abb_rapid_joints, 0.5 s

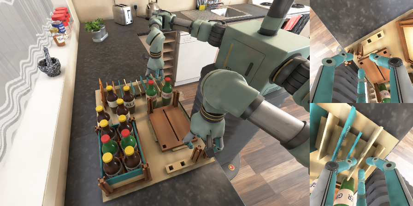R joints 97 61 -95 128 -122 108 38, 382 -279 76, 0 -1 -100, -100 9 0, 28, tips 0 -22 146, 19 11 147, -19 11 147. L joints 103 46 -88 115 -117 119 25, 434 207 163, 0 -1 -100, 100 -8 0, 46, tips 0 31 147, 27 -16 146, -27 -16 147. Torso joints 375. Base. Camera 659 373 607, -26 -64 -72, -92 40 -2
T_ROB_R: MoveAbsJ [97.0,61.1,-95.5,128.4,-121.7,107.6,38.0], vmax, fine, tool0;
T_ROB_R: g_MoveTo 27.9;
T_ROB_R: Set_thumb [0.0,-21.8,146.5];
T_ROB_R: Set_index [19.2,10.8,146.6];
T_ROB_R: Set_middle [-19.2,10.8,146.5];
T_ROB_L: MoveAbsJ [103.1,45.7,-87.8,114.9,-116.7,118.7,25.4], vmax, fine, tool0;
T_ROB_L: g_MoveTo 45.8;
T_ROB_L: Set_thumb [0.0,30.6,146.8];
T_ROB_L: Set_index [26.8,-15.7,146.4];
T_ROB_L: Set_middle [-26.7,-15.7,146.6];
Set_torso [374.7];
Set_base [0.0,0.0,0.0];

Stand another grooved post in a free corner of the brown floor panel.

T_ROB_R: MoveAbsJ [97.0,61.1,-95.5,128.5,-121.7,107.6,38.0], vmax, fine, tool0;
T_ROB_R: g_MoveTo 27.6;
T_ROB_R: Set_thumb [0.0,-21.6,146.8];
T_ROB_R: Set_index [19.1,10.8,147.1];
T_ROB_R: Set_middle [-19.0,10.7,147.1];
T_ROB_L: MoveAbsJ [101.2,46.4,-88.4,115.7,-118.1,117.0,26.1], vmax, fine, tool0;
T_ROB_L: g_MoveTo 46.0;
T_ROB_L: Set_thumb [0.0,30.7,146.8];
T_ROB_L: Set_index [26.9,-15.8,146.4];
T_ROB_L: Set_middle [-26.8,-15.8,146.5];
Set_base [0.0,0.1,0.0];
